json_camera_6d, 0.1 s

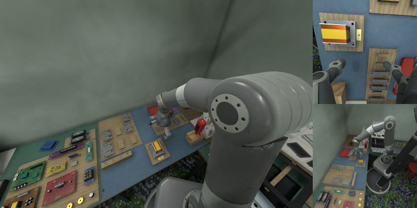R 39 183 740, -2 72 69, -43 -63 65, 104, tips 0 -65 176, 30 124 157, 0 62 178, -30 124 157. Base. Camera 734, 0 -73 -68
{"arm": {"position": [0.039, 0.183, 0.740], "rotation": [-0.904, 0.280, -0.324, -0.428, -0.631, 0.647], "gripper": 0.104, "thumb": [0.000, -0.065, 0.176], "index": [0.030, 0.124, 0.157], "middle": [0.000, 0.062, 0.178], "ring": [-0.030, 0.124, 0.157]}, "base": [0.000, 0.000, 0.000]}

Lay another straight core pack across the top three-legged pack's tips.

{"arm": {"position": [0.058, 0.164, 0.791], "rotation": [-0.903, 0.289, -0.317, -0.428, -0.635, 0.643], "gripper": 0.105, "thumb": [0.000, -0.065, 0.176], "index": [0.030, 0.124, 0.157], "middle": [0.000, 0.063, 0.178], "ring": [-0.030, 0.124, 0.158]}, "base": [0.000, 0.000, 0.000]}
